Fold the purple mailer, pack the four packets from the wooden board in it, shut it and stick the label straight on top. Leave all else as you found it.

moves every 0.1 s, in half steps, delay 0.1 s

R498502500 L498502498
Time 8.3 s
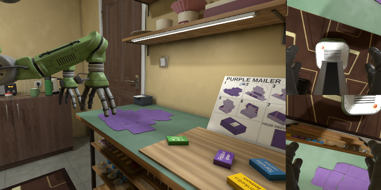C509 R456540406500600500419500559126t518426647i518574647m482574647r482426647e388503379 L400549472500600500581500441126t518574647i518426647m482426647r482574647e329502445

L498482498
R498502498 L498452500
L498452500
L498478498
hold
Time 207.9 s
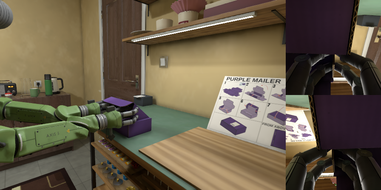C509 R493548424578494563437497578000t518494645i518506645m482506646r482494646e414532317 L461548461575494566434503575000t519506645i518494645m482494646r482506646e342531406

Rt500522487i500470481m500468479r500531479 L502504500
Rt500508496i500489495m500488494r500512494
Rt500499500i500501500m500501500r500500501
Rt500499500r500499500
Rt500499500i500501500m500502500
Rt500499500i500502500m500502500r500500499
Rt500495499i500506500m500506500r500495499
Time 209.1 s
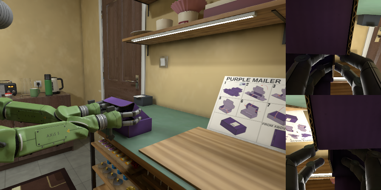C509 R492548424578494563437497578040t518470646i518526646m482526646r482472646e414532317 L462548461575495566434503575000t519506645i518494645m482494646r482506646e342531406

R497502496t500502500i500502500
R483502482
R469500464498500498500
R476488441 Li499538472m499542466r499460470
R492476426496498499500
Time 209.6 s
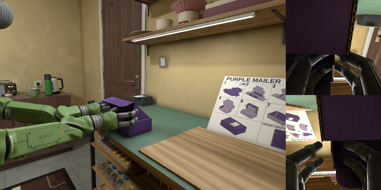C509 R488547417578495563437499578040t518472646i518528646m482528646r482472646e411530309 L462548461575494566434503575000t519506645i518494645m482494646r482506646e342531406

R500474439488494500500
R501478465480494503500
R501480480478494503500
R500478482478492503500
R500480486476492503500
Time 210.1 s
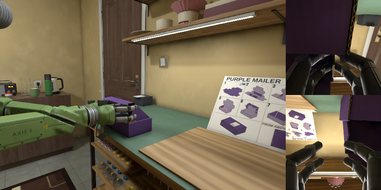C509 R488540406574508567432510573040t518472646i518528646m482528646r482472646e400523301 L462548460575495566434502575000t519506645i518494645m482494646r482506646e342531406

R497482494476490501500
R496484499474490502500e491442507 Le498502500
R496482501474492504500e495446507 Le498504500
R496482503472492504500e499456508 Le498504500
R497476505462488505500e502476514
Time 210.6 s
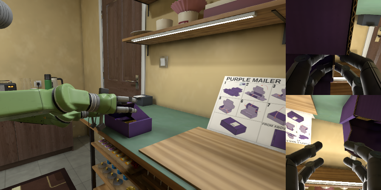C509 R487535405568527568426524563040t518472646i518528646m482528646r482472646e397510303 L462548460575494566434502575000t519506645i518494645m482494646r482506646e342532406

R493470505451482509500e512496525
R489466506445480510500e530508538
R491464505441480510500e550518556
R493462505439480511500e569522577
R493464505439480512500e582514596
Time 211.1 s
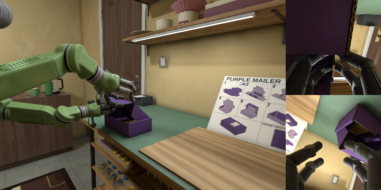C509 R485527406553564555415542532040t518472646i518528646m482528646r482472646e407513314 L462548460575494566434502575000t519506645i518494645m482494646r482506646e342532406

R493470519441476512500e585490605 Le498500500
R489480538443470514500
R482494561450462517500
R479506580458456520500
R476512590461454522500
